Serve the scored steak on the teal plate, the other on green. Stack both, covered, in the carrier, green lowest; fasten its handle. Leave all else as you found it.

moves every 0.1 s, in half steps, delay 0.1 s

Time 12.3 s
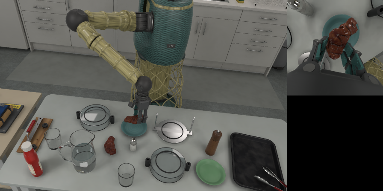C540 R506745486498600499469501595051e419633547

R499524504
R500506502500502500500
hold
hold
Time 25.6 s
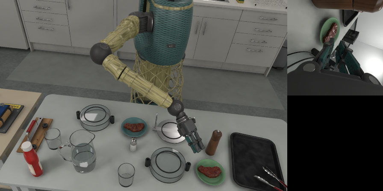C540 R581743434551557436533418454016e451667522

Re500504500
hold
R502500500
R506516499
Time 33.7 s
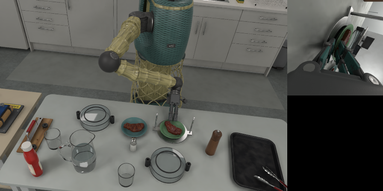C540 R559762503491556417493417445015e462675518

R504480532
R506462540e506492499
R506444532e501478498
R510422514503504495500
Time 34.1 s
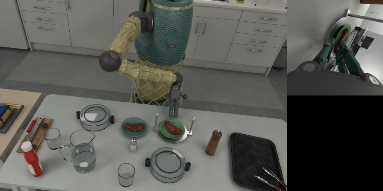C540 R559756510491556418493417445016e463674517

R518398498507508488500
R525386477513512478500e464456513
R528390456519518467500e453466518
R526404430524524461500e457476519
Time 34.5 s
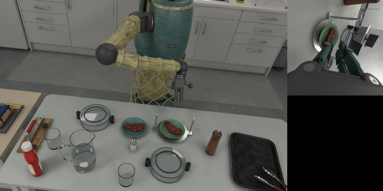C540 R564734507493563423478423440016e459664519

R526418411525528461500e458488514
R521428398525530461500e468498512
R508442389526532463500e476502510
R496458384526532465540e477516508
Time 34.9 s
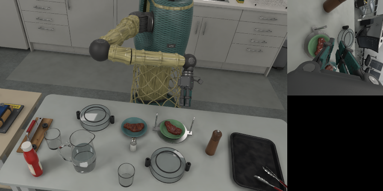C540 R568717487498578438444447436016e450661522

R483470379526534465540
R469484380527536469540
R455492383528536471533
R440504389529538474500e485526506
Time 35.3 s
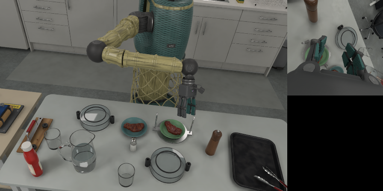C540 R563710461505590456418478446064e447664524

R427516396531540476500e492530502
R420528406532540480500e488532501
R412536416531540482500e492528502
R409550430531542484500e496534501
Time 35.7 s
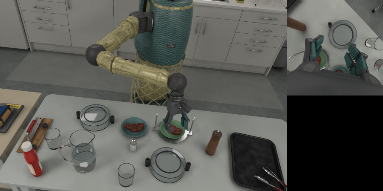C540 R547714439511597477404505472074e445670524

R409562440532542488500e499538502
R416576452527534491500
R430588466519526495500
R450582479512516499500
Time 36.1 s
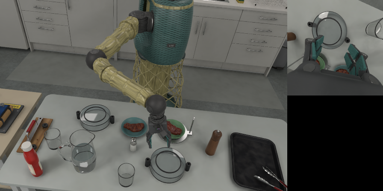C540 R527729427517598495401517502074e444677525

R475568492504506501500
R491544498500502500500
R498520500
hold
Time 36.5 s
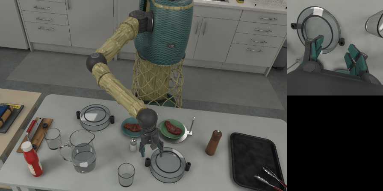C540 R522742425518598499402518508074e444683525

hold
hold
hold
R500516500
R502532500
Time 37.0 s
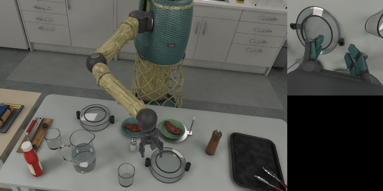C540 R522742425517598498402518508074e444684525

R504542499
R501540498
R500536500e502524501
R500530502
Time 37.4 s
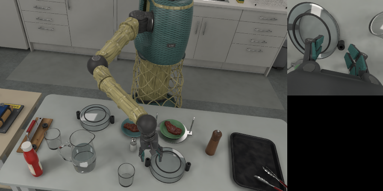C540 R522751425517598499402517508074e445687525

R502522500
R502510500
hold
hold
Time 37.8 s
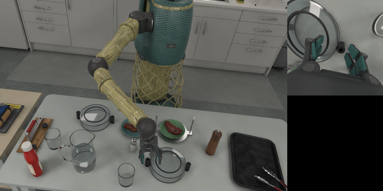C540 R522756425517598498402517508074e446690525

R500500500500500502460
R500500500500500502460
R500498502500500500460
R499500502500500500460
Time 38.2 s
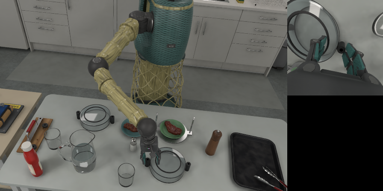C540 R522756425517599499402517508060e446690525

R500496500500500500490
R502482500500500500490
R502466500500500500490
R500456502
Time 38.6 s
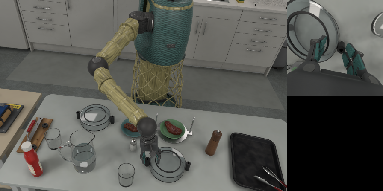C540 R522754424516599499402516508059e446689525

R500458502
R500474500500500498500
hold
hold
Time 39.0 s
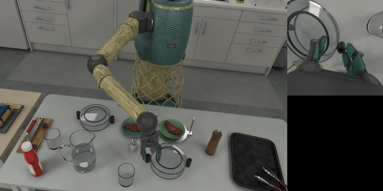C540 R522747425516599499402516508059e445686525

hold
R503468505
R504438516
R506412534
R511404555e463466515
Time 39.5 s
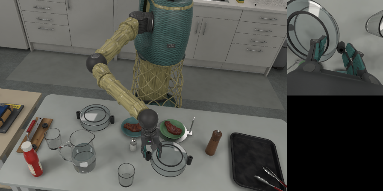C540 R522741426516599498402516508059e444683525

R516404572e456470521
R519412586e454472523
R521418594501502498500e456472523
R520426600e458472523
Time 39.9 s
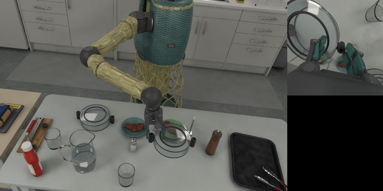C540 R525720441516599497402517508059e434675529

R521428604e461474524
R522434606e464478523
R524444609502502500500e472478519
R524456609e474482519
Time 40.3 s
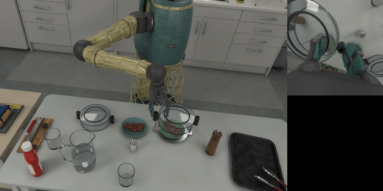C540 R530705463517599497402517509059e425669535

R519482596e479494515
R516510576e482508512
R511534547
R505544521
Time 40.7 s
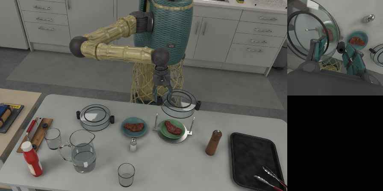C540 R534701484516599497402516510059e420668539

R502530508501500498500
hold
hold
hold
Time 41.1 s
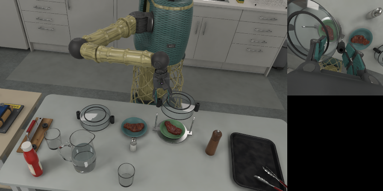C540 R535707486517599498402517510059e419670540

R502520500
R504542499500502500500
R504550499
R504542499
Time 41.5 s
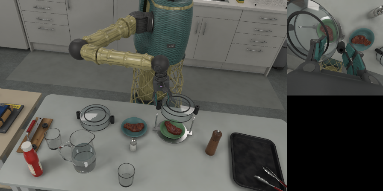C540 R535713486516599498402516511059e419672540

R502534501e497522503
R500524500e497518503
R500520500e497510503
R500516502e497508503
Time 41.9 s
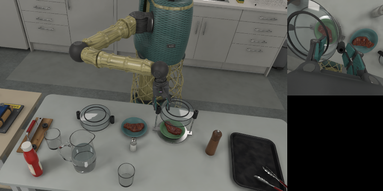C540 R535721486516599498402516511059e419675540

R502508501500500498500e497508503
hold
hold
hold
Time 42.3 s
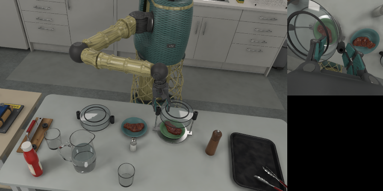C540 R536723486516599498402517511059e419677540

R500510500
R500524500
R502542500
R502556500
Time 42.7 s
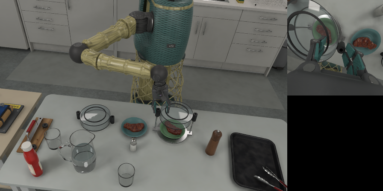C540 R535727486516599498402517511059e419678540

R502572501e499534504
R502580500e501540504
R502576500e501534504
R502566500e504526501
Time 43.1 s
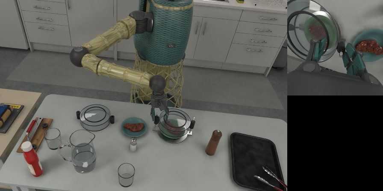C540 R535743486516599498402517511059e419684541

R502548501e502520501
R502530501
R502512500
hold
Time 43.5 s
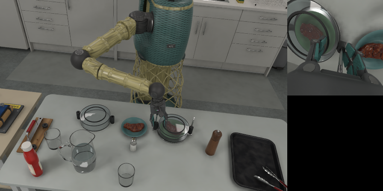C540 R535753486516599498402517511059e419689541

hold
R502500500500500500512
hold
hold
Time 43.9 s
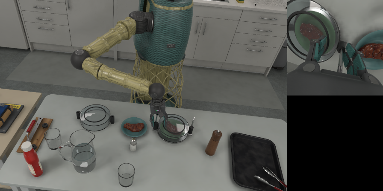C540 R536753486517599498402517511067e419689541

hold
R500494500
R500470500
R500442502
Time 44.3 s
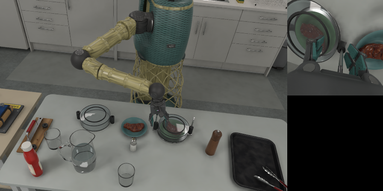C540 R536752486517599498402517511071e419689541

R500416502e496470499
R500402502e501464496
R497398503500500500500e496456499
R489400507498504499500e487464507
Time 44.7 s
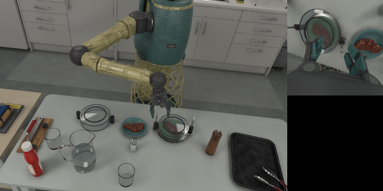C540 R535733486517599498402517511071e418682541

R465422519491514490500e452474538
R442452533486522483460e413490575
R426480541480528478460
R424502541479530472460
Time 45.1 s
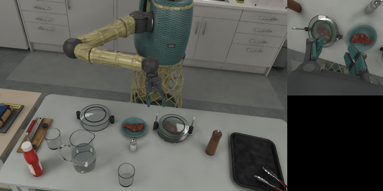C540 R526718491525596486406527521065e408676549

R424518543480532470460
R422524542482532467500
R423528539482530467500
R423536539483528465500
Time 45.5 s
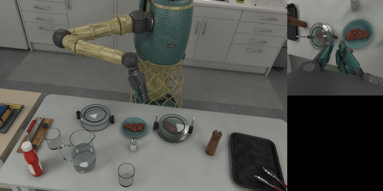C540 R509722500539585464423552536016e385677578

R425542537485528463500
R429550532485526463500
R438560523485522464500
R448568517488518468500
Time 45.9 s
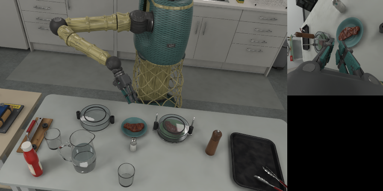C540 R493732508551566445449575542016e372674611

R465564508493512479500
R482554500498506490500
R495532497499502496500
hold
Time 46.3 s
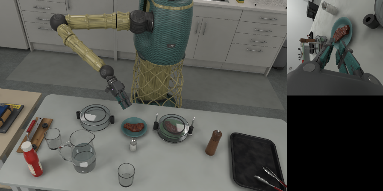C540 R486745510555556438463583542016e370672621

hold
hold
hold
R502500500
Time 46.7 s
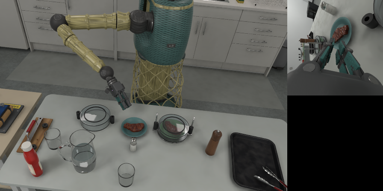C540 R486746510555556438463583542016e370672621

R499510496
R495534489
R492556483
R489568480502500500500
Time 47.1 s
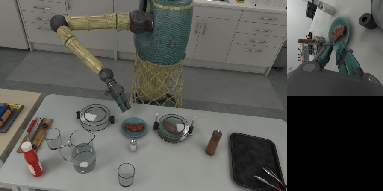C540 R485751508555556438463583541016e370673619

R495562479
R508546475
R515528478
R513514487
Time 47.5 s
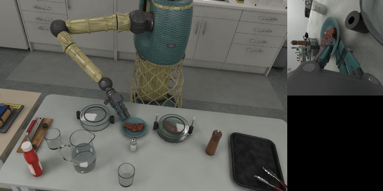C540 R485763503555556438463583542016e372678611

R507504494
hold
hold
R500498502500500500484
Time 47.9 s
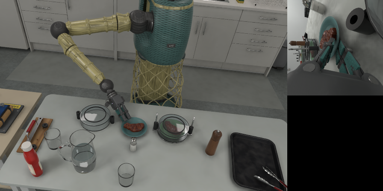C540 R486764501555556438463583542016e373679608

hold
hold
hold
R502498500
R502484500
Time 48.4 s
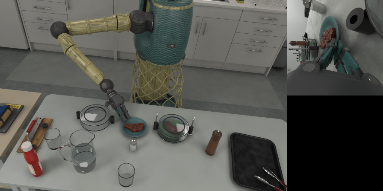C540 R486764501555556438463583542005e373679608

R500466500
R500458500
R500460500
R500474500
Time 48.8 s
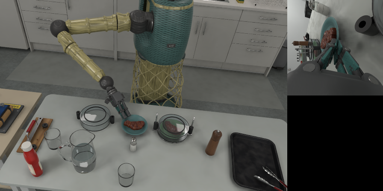C540 R486757501555557438463582543005e373677610

hold
hold
hold
R502468501
R504434501
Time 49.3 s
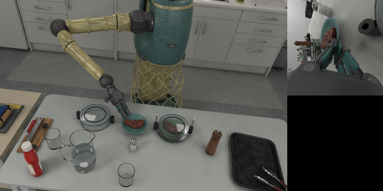C540 R486755501555556438463583542005e372677611

R508406500
R515392501498498500500
R524388498
R535390500500496498500
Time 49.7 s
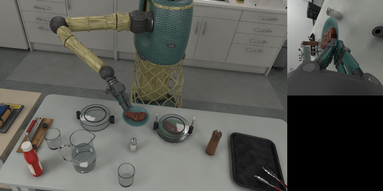C540 R488737501555557438462582542005e371673616

R549396498
R563404497498496499500
R579418493
R593434494e530506412
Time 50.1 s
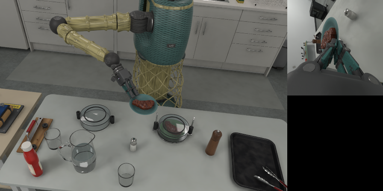C540 R498714501557556440461583541005e372672610

R606456495500498498500
R612478493500496498500
R612502493498496500500e557518387
R606530495498496500500e561534395
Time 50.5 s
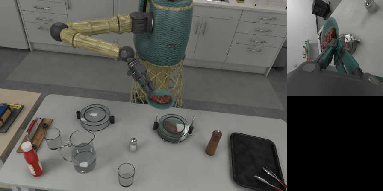C540 R521704499558556441461583541005e380673588

R589558495
R569576496500498498500
R539574501
R517558502
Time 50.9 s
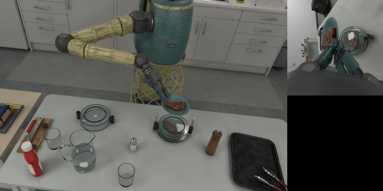C540 R541715497559556442460583540005e392681568

R505532503
hold
R500500500
hold
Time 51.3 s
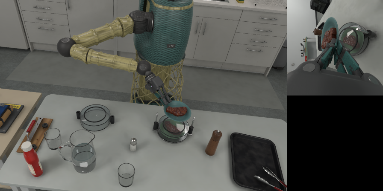C540 R543723498559556442460583540005e394685566

R498502500
R496522499
R495546497
R497566497
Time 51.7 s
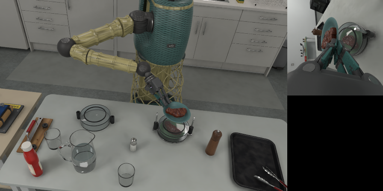C540 R542727497559556442460583539005e394685566

R500578500
R500572502
R500558500
R500542500
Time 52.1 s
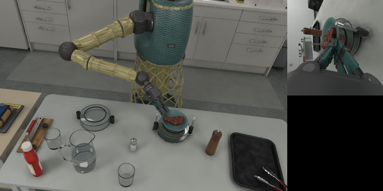C540 R542743497559556442460583539005e395692567

R502528501
R502514501
hold
hold
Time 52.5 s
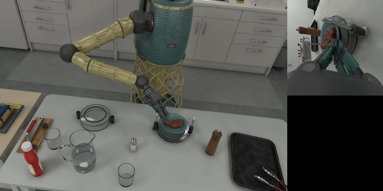C540 R542748497559556442460583539005e395695567

hold
R500500500500500500510
hold
hold
hold
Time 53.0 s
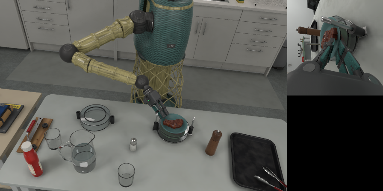C540 R542748497559556442460583539016e395695567

R494492508e492502510
R479478522
R466464529
R460452522500500502500
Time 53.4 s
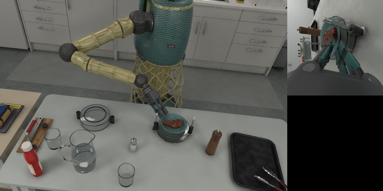C540 R540746499559556442460583539016e393695570

R453450503503498512500e471458534
R441454477506494525500e479450522
R429458462508490535500e486444512
R418464452512486542500e496448501
